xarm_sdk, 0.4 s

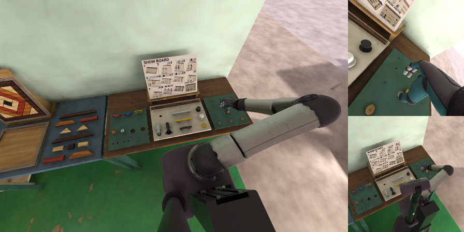R 438 -348 962, 0 -1 -100, 100 -3 0, 52, tips 15 13 124, 24 81 125, 6 80 125, -10 40 66, -22 39 59. Base. Head -12 60. Camera 6 138 1751, 49 -10 -87, -20 -98 0
arm.set_servo_cartesian([438.0, -347.6, 961.5, 180.0, 0.3, 88.4])
arm.set_gripper_position(461)
arm.move_thumb(14.8, 13.4, 124.1)
arm.move_index(24.1, 80.6, 125.1)
arm.move_middle(6.4, 80.5, 125.5)
arm.move_ring(-9.6, 40.4, 65.5)
arm.move_little(-21.5, 39.5, 59.1)
base.move(0.0, 0.0, 0.0)
head.move(-11.5, 60.1)

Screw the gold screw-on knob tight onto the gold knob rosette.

arm.set_servo_cartesian([436.1, -396.5, 945.0, 179.8, -0.2, 119.3])
arm.set_gripper_position(462)
arm.move_thumb(15.0, 13.5, 124.1)
arm.move_index(24.1, 80.4, 125.1)
arm.move_middle(6.3, 80.8, 125.8)
arm.move_ring(-9.7, 40.4, 65.6)
arm.move_little(-21.3, 39.5, 58.5)
